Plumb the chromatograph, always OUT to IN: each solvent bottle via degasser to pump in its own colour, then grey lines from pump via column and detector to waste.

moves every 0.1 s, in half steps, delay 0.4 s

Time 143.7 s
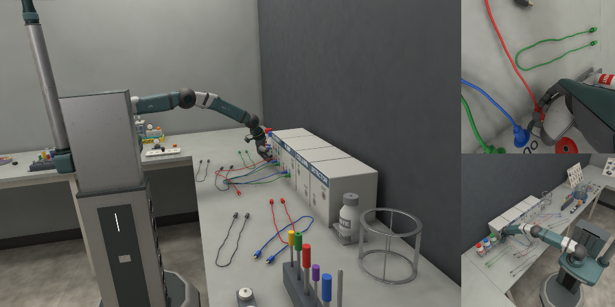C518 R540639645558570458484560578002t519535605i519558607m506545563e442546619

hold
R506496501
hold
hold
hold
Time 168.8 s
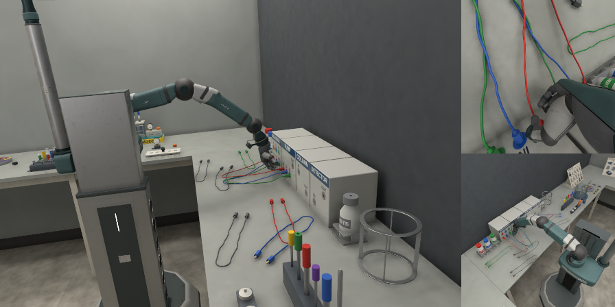C518 R540635607559565452487566574012t517528607i518566607m506543574e444531602

R471482495
R487492496
hold
hold
hold
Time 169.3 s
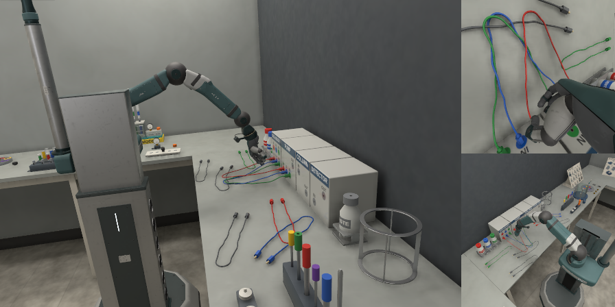C518 R528627606559565452487566574012t517528607i518566607m506543574e438515601

R500490500
R500482500
R500484500
hold
hold
hold
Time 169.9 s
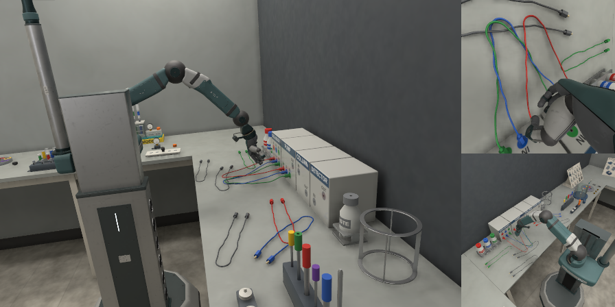C518 R528626606559565452487566574012t517528607i518566607m506543574e437514601

B504500500
B516500500
B533500501
B547500501
B553500502
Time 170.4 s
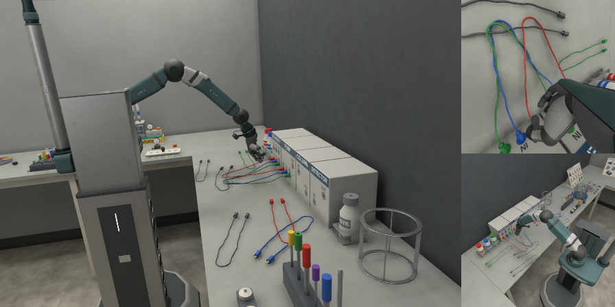C518 R528625606559565452487566574012t517528607i518566607m506543574e436513601

B552500502
B543500502
B529500501
hold
hold
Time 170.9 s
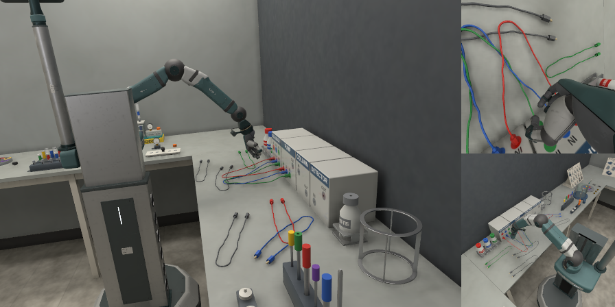C518 R524625627559565452487566574012t517528607i518566607m506543574e433513624

hold
hold
hold
hold
hold
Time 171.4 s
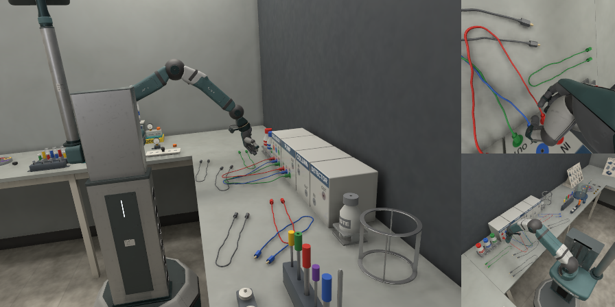C518 R523625636559565452486566574012t517528607i518566607m506543574e432513631

hold
R498500502500502500500t500499500i500501500
R498502509504508499500t500498500i500502500
R494504520510516498500
R492506532514526497500
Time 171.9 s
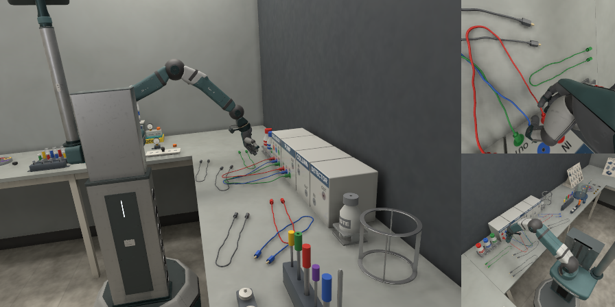C518 R523625636559565452486566574012t517528607i518566607m506543574e432513631

R489506539518530497500
R487508541520534496500
R487506541522534498500
R488506543522534498500
R488508543522532498500
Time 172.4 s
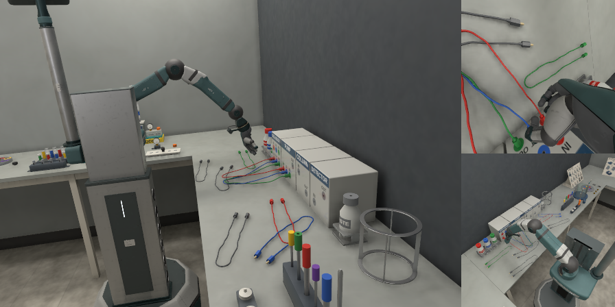C518 R521626641553568450498560580014t517527607i518568608m506543574e431513633

R487508541522532498500
R487508541522532500500
R487506541522532500500
R489508539522532500500
R489508539524532499500
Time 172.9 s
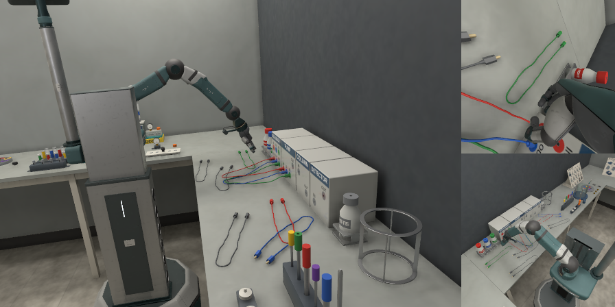C518 R518628651539577449525544586014t517526607i518568608m506543574e430513637

R487508539524532499500
R487506537525532501500
R487506537525532501500
R487508539525530501500
R487510537525530501500
